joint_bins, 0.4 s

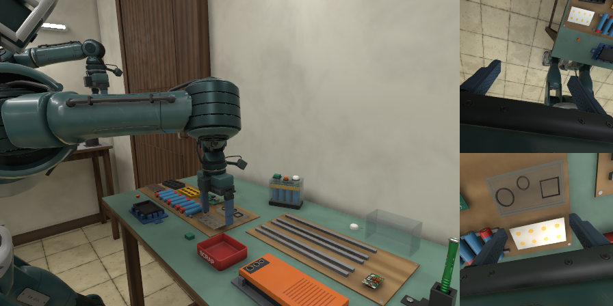R joints 94 42 -110 102 -92 72 -120, 455 -189 22, 1 -1 -100, 0 -100 1, 102. L joints 2 120 23 116 128 -97 34, 318 340 315, 0 0 -100, 0 -100 0, 110. Torso joints 344. Base. Camera 47 -775 347, 61 77 -21, 78 -62 -3

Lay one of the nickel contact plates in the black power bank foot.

126 127 127 127 127 126 128 236 128 128 128 128 128 128 128 255 128 128 128 128
